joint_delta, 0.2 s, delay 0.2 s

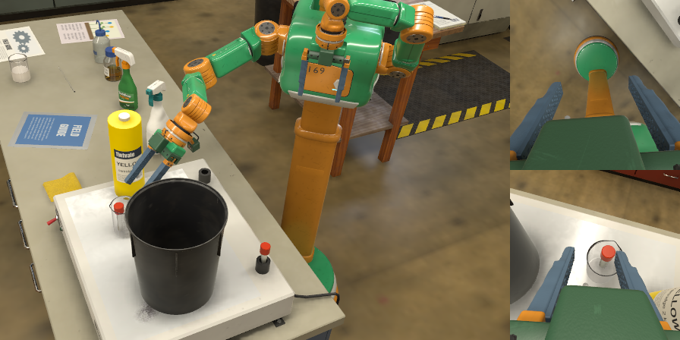R joints 67 45 -56 71 29 -76 60, 555 -381 1019, 56 -46 -69, -63 -78 1, 48. L joints 141 5 -97 80 -40 97 -105, 279 -10 1187, 0 0 -100, 0 -100 0, 80. Torso joints 846. Camera 1461 18 1904, -76 -11 -64, -21 97 9

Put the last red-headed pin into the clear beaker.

R456483495733484377578500 L500499500499499500500500
